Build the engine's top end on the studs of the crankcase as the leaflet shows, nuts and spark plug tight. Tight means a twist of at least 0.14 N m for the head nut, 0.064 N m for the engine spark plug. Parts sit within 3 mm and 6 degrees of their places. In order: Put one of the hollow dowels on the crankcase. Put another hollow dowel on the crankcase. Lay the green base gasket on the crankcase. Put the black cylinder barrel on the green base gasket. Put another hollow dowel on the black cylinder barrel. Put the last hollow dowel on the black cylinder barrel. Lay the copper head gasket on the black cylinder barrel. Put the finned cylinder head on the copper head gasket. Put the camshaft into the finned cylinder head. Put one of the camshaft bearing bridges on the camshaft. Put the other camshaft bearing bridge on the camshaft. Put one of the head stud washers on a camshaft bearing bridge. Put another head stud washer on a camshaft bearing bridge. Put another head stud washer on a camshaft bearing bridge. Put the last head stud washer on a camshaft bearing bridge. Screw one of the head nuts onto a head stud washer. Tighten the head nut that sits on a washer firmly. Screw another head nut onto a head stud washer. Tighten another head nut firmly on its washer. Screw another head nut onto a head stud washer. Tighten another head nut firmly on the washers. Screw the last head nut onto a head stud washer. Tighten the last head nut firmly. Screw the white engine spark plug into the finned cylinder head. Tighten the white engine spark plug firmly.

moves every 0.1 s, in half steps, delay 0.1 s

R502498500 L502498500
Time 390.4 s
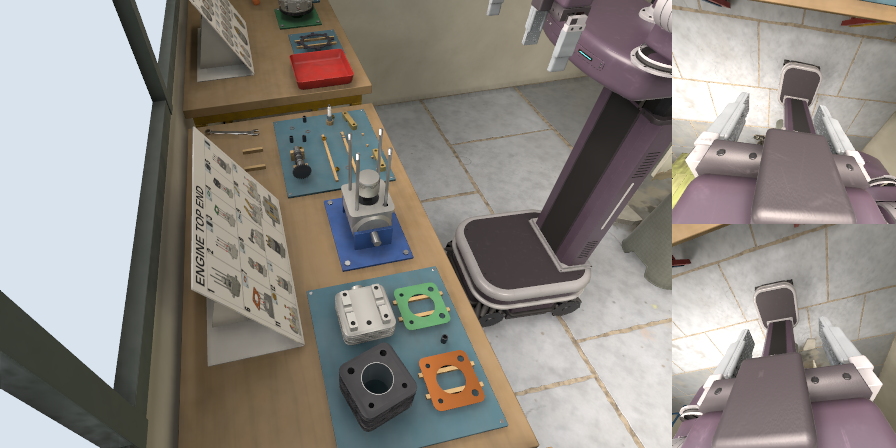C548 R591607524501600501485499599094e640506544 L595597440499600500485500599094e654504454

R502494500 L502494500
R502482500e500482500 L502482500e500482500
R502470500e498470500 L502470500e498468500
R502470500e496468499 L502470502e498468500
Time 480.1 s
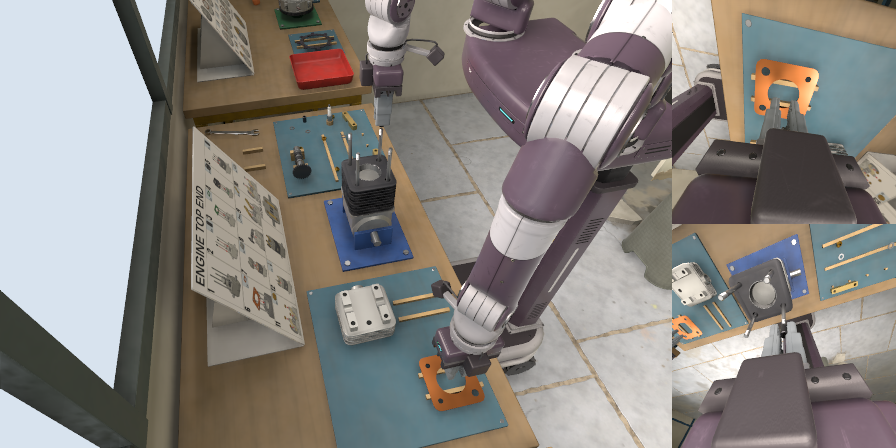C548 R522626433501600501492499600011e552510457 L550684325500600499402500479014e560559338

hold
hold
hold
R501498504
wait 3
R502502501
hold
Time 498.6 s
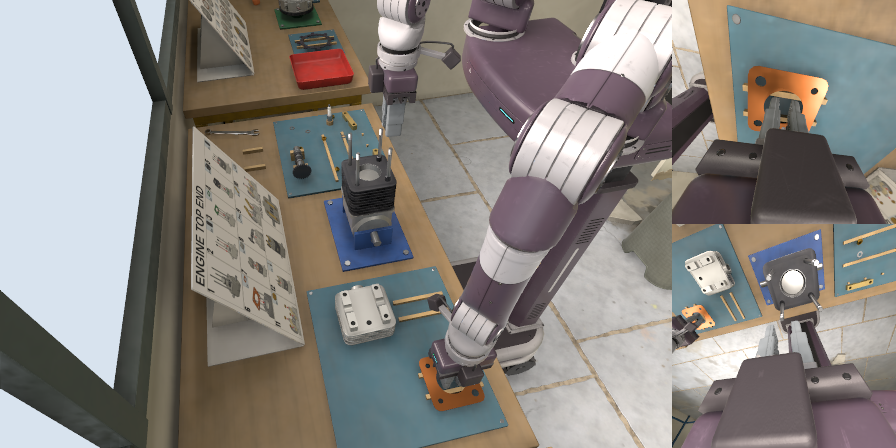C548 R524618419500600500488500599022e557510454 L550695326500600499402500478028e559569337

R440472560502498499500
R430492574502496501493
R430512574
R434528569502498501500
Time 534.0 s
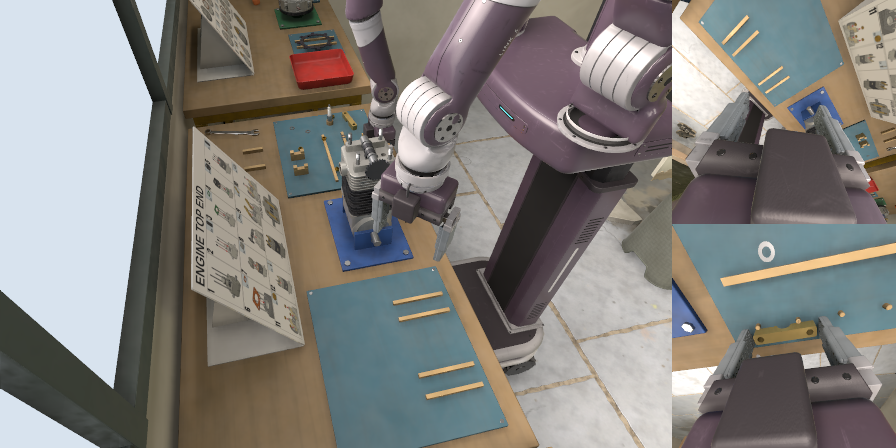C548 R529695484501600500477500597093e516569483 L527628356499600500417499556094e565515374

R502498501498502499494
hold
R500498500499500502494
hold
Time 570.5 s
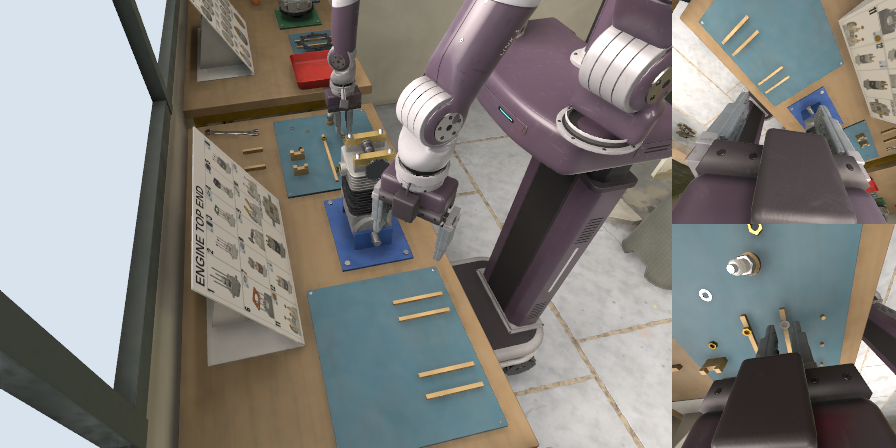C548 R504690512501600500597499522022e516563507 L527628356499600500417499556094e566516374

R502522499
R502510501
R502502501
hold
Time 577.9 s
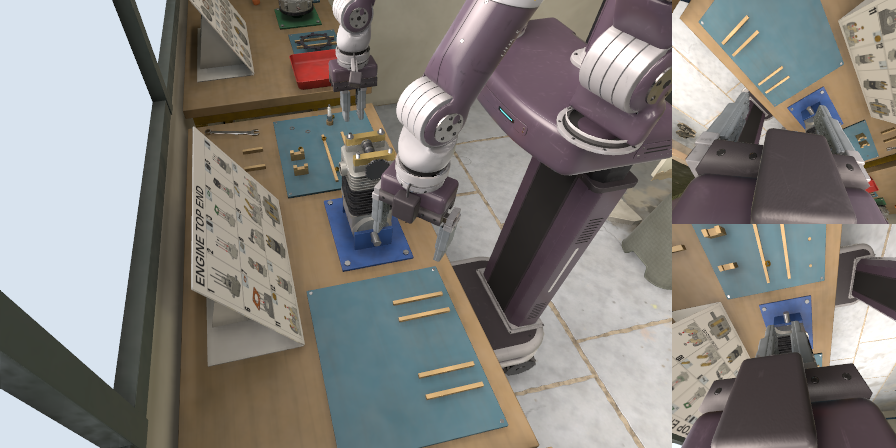C548 R508642461502600500598498522022e538521469 L527628356499600500417499556094e566516374

R461554581
R461554581
R461556583
R461556581
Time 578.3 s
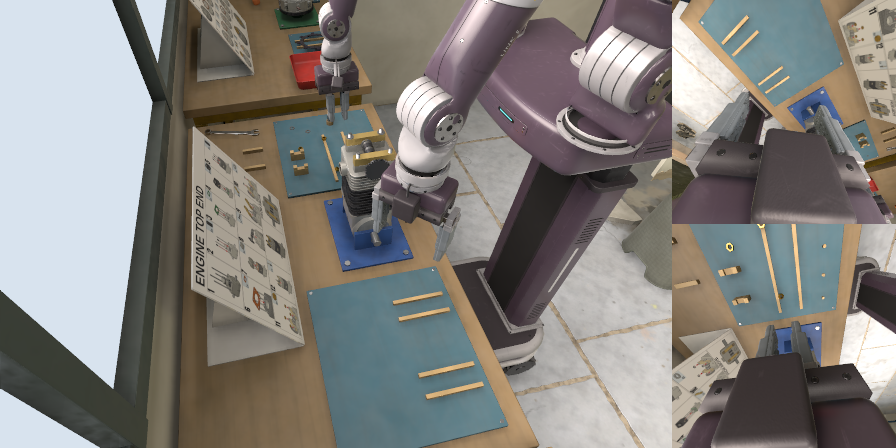C548 R499654478502600499598498522022e527531479 L527628356499600500417499556094e566516374

R459554580
R459554580
R461554581
R461554581
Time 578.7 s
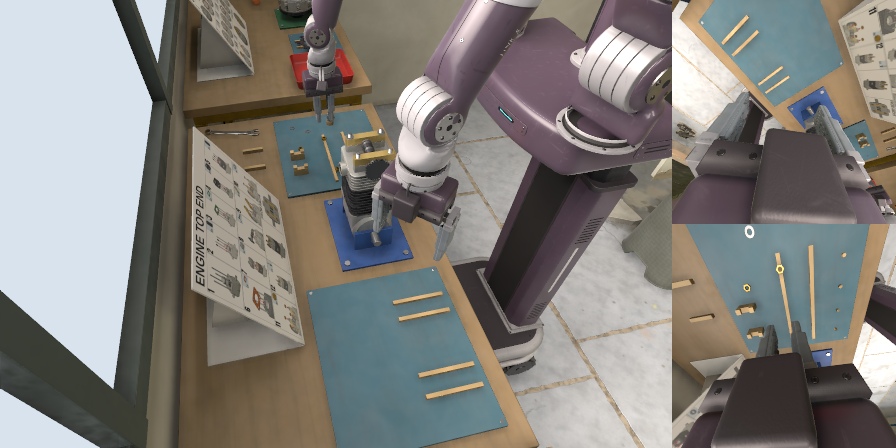C548 R490666495502600499598498522022e519544490 L527628356499600500417499556094e566516374

R459554580
R459554580
R465552575
R469546566
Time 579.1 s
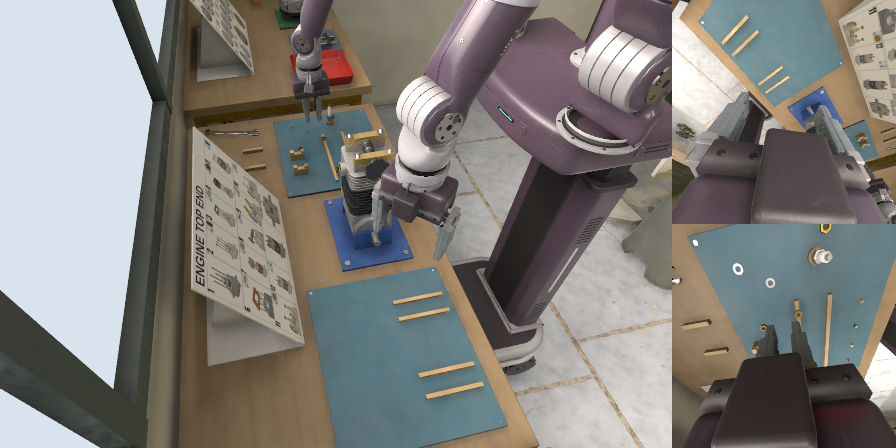C548 R481678512502600499598498522022e514559502 L527628356499600500417499556094e566516374

R476534549
R483520533
R491510516
hold
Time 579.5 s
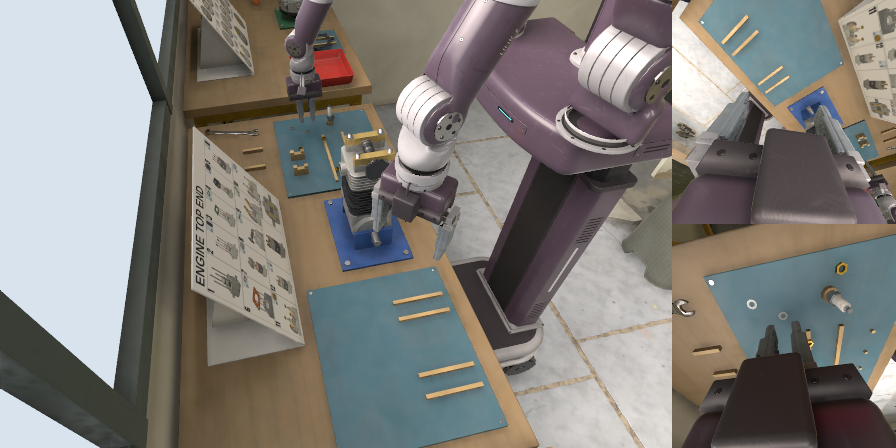C548 R476685522502600499598499522022e513570509 L527628356499600500417499556094e566516374

R502500501
hold
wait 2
R502504499
R502512499
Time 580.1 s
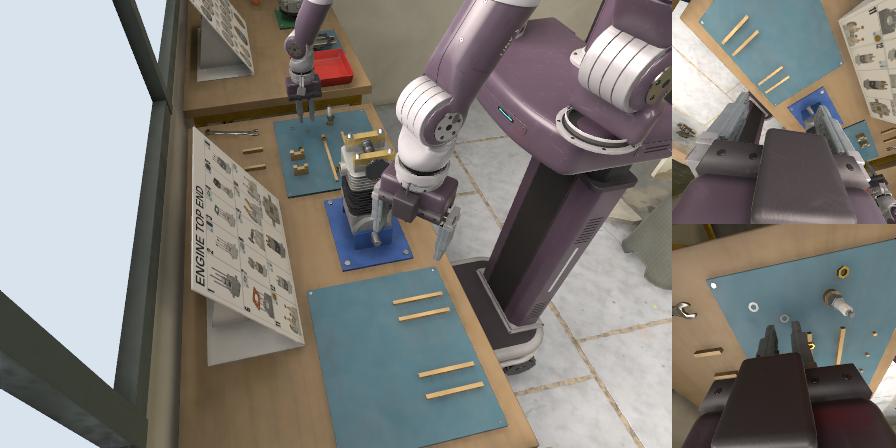C548 R476686522501600500598499522022e513571509 L527628356499600500417499556094e566516374

R502524499502502501500
R502534499
R502538499
R500532500
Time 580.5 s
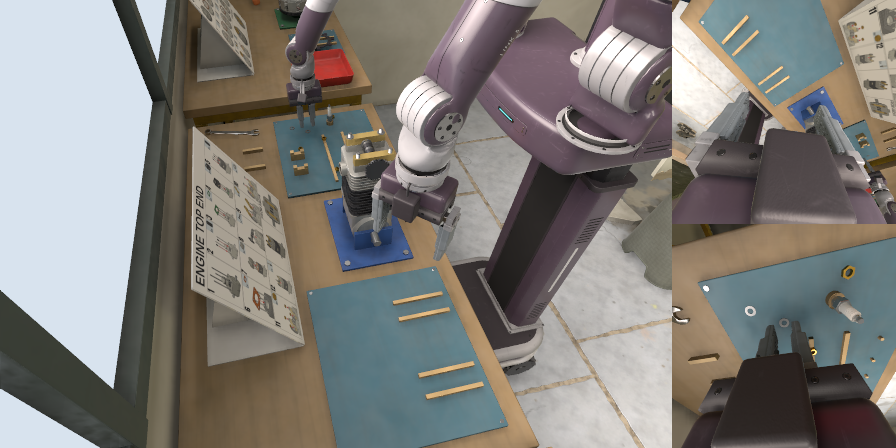C548 R476691522501600501598499521022e512576509 L527628356499600500417499556094e566516374

R502520501
R502508499
R500502500499500502500
hold
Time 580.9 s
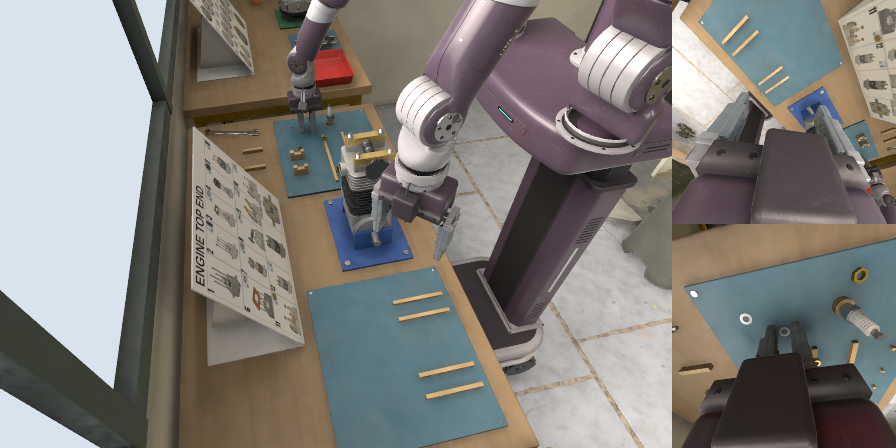C548 R476696522501600501598499521022e512581509 L527628356499600500417499556094e566516374

hold
hold
R502498499500500500497
hold
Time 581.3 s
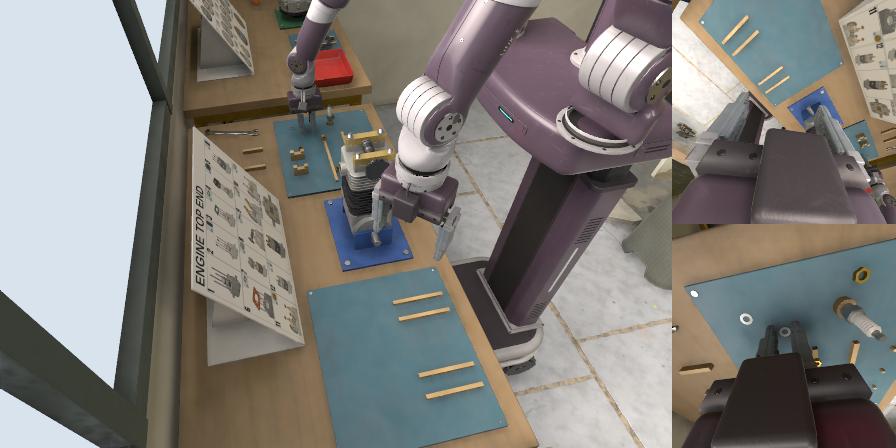C548 R476696522501600500598499521022e512581509 L527628356499600500417499556094e566516374

R502498501500500500497
hold
R502498501500500500497
R502498499
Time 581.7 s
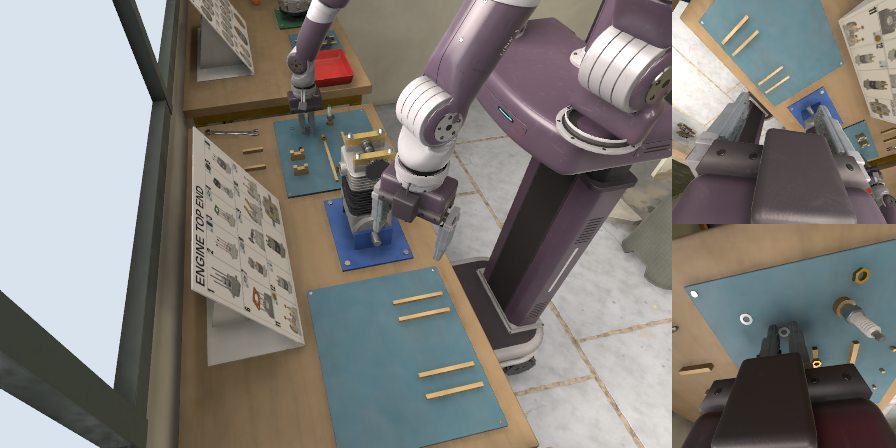C548 R476696522501600500598499521016e512581509 L527628356499600500417499556094e566516374

hold
hold
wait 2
R504492495
R506480487
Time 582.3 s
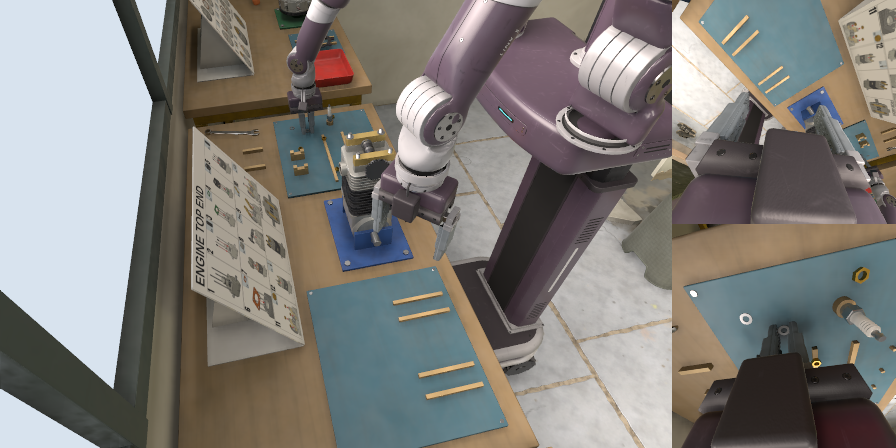C548 R476696522501600500598499521015e512581509 L527628356499600500417499556094e566516374

R510464472
R516450455
R521436437
R525430424
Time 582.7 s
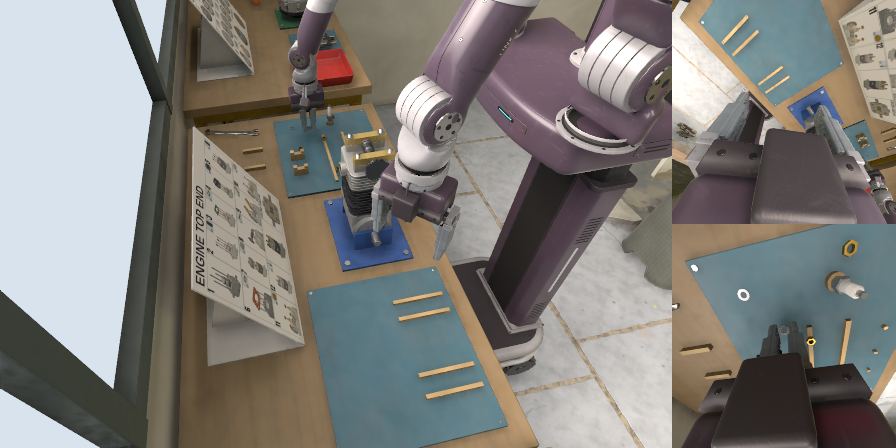C548 R478688515501600500598499521015e512572506 L527628356499600500417499556094e566516374

R526426418
R528426419
R528426419
R526428418
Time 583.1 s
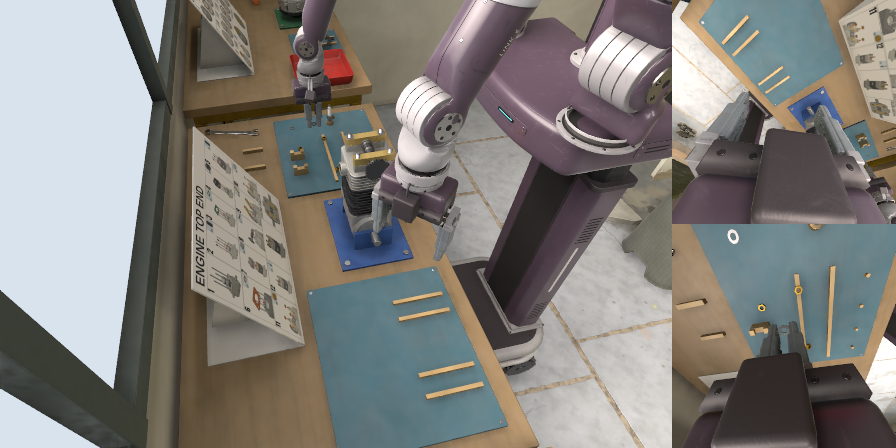C548 R484672497500600501598500521015e514555494 L527628356499600500417499556094e566516374

R526426418
R528426419
R528426419
R526428418
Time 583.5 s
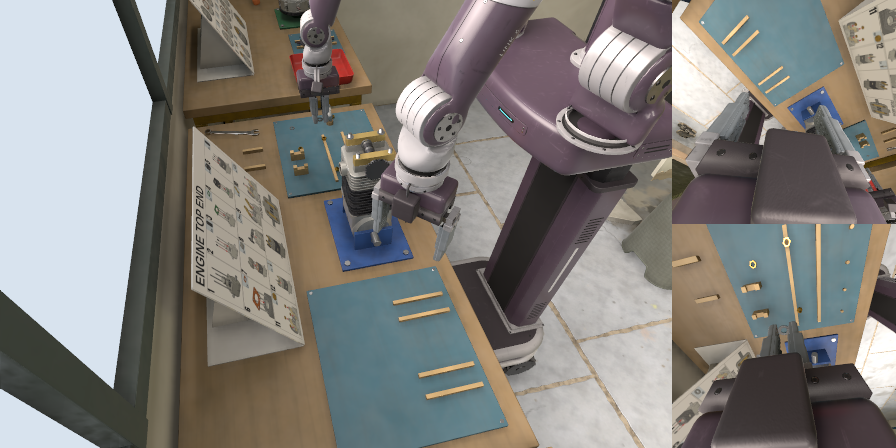C548 R489657480500600501598500521015e521539482 L527628356499600500417499556094e566516374

R526428418
R526426418
R528426419
R528426421
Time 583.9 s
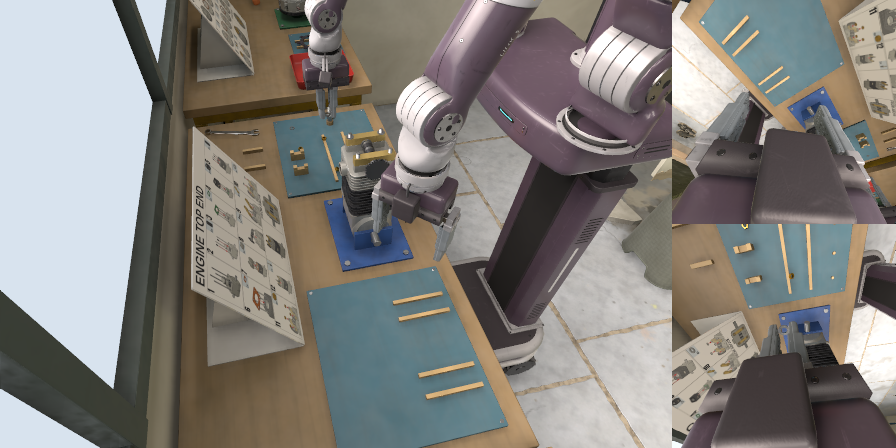C548 R494641462500600501598500521015e531527472 L527628356499600500417499556094e566516374

R526428420
R526428418
R527432416
R528442414
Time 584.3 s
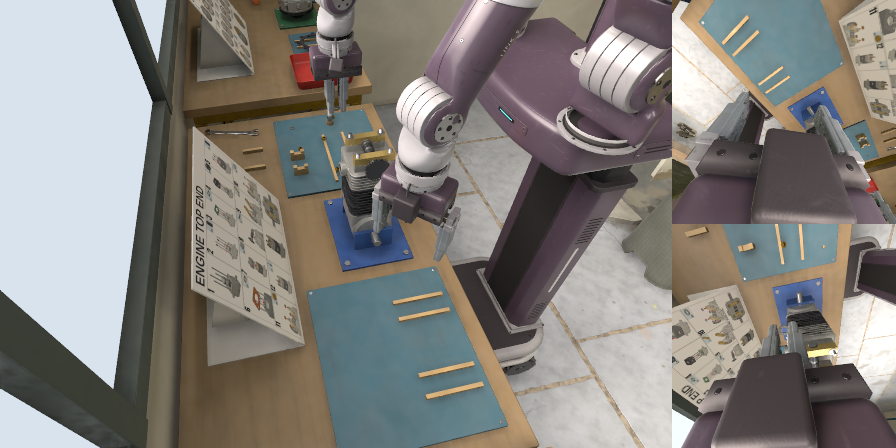C548 R500626445500600501598500521015e541518465 L527628356499600500417499556094e566516374

R532458407
R531474403
R530496407
R527516416
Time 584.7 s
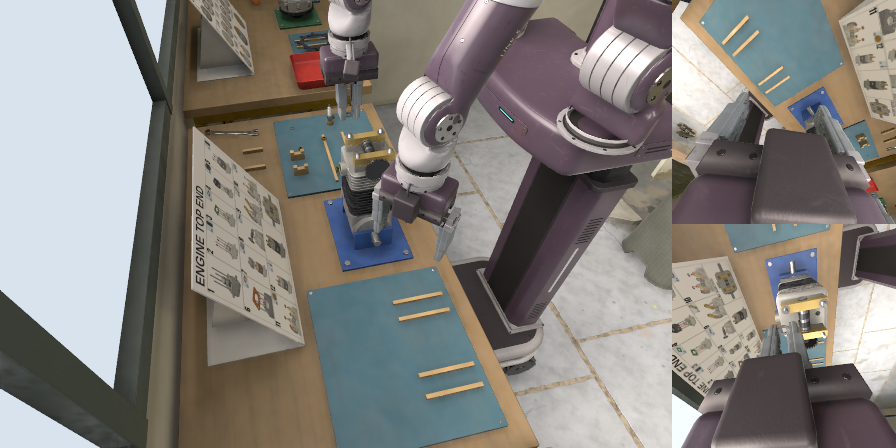C548 R506618425500600502598500521015e548516457 L527628356499600500417499556094e566516374

R521534439
R514544462
R507540481
R504530495
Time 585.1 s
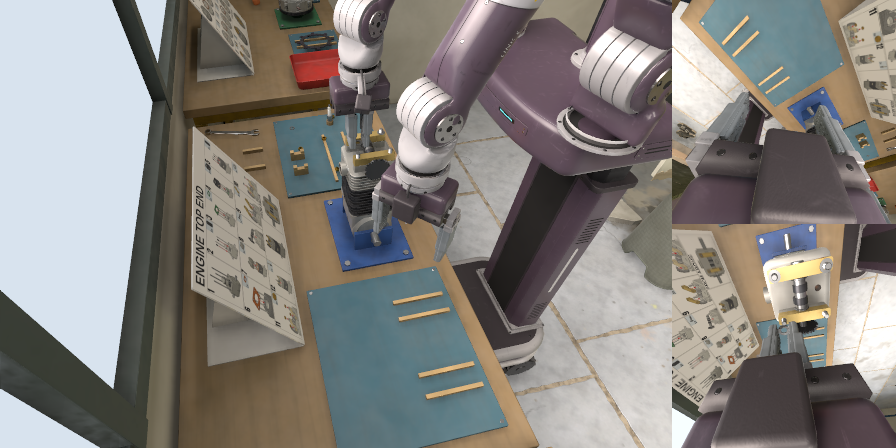C548 R509626413501600502598499521015e547521448 L527628356499600500417499556094e566516374

R502516501
hold
hold
hold
hold
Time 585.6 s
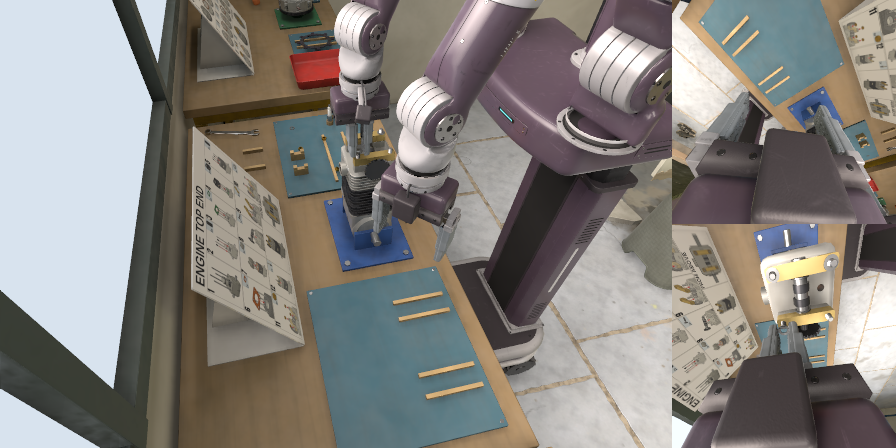C548 R509629413501600501598499521015e546524447 L527628356499600500417499556094e566516374

hold
R501500502
R501504504
R501506504
R501508502
R501510502499500502500
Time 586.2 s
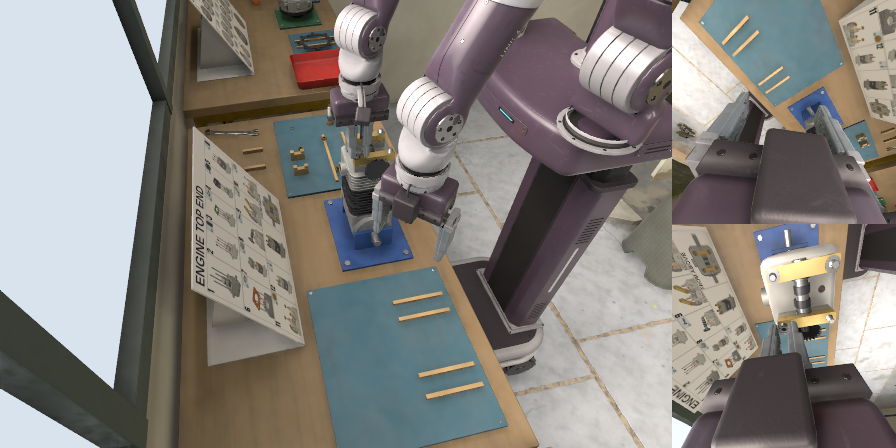C548 R509630413501600501598499521015e546524447 L527628356499600500417499556094e566516374

R503510503
R503506503
R501504502
hold
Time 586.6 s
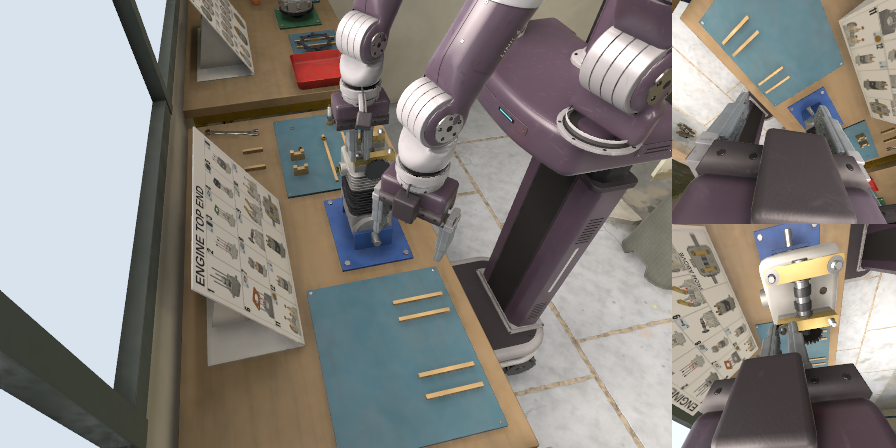C548 R509632413500600501598500521015e545525446 L527628356499600500417499556094e566516374

R501500502
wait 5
R501498504
hold
R503498503
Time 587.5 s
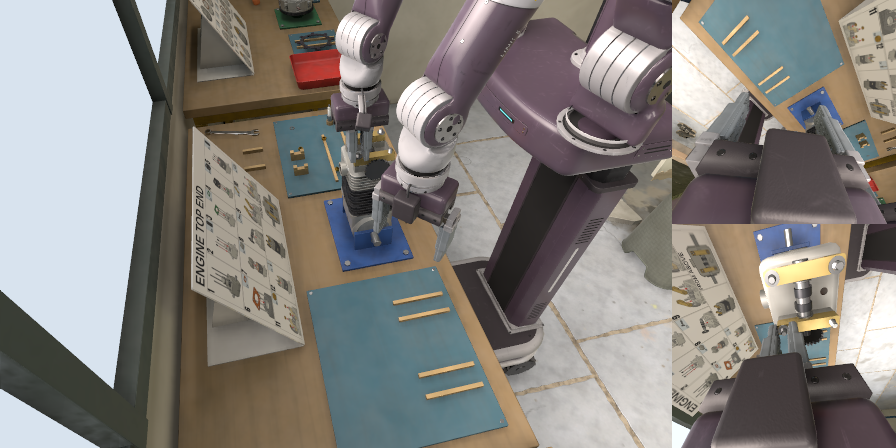C548 R509633413500600501598500521015e545525446 L527628356499600500417499556094e566516374

R503498503500500500497
R501498502500500500510
R501498502500500500508
hold
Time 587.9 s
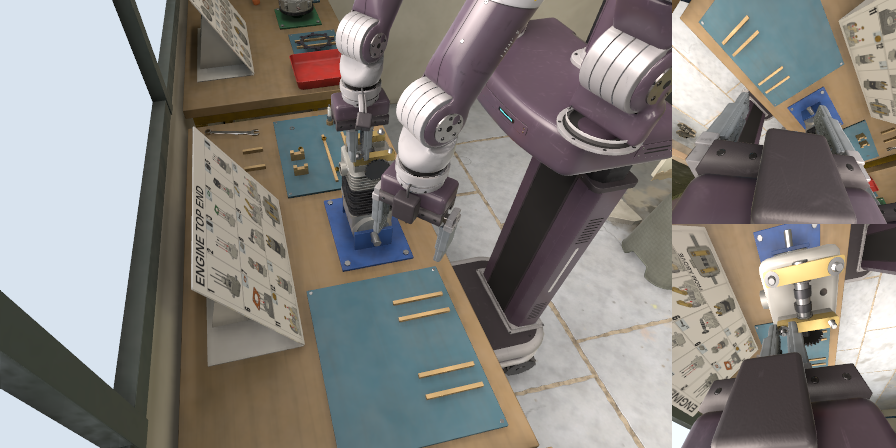C548 R509633414500600501598500521023e545525446 L527628356499600500417499556094e566516374

hold
hold
R502492501
R501482502
R500468506
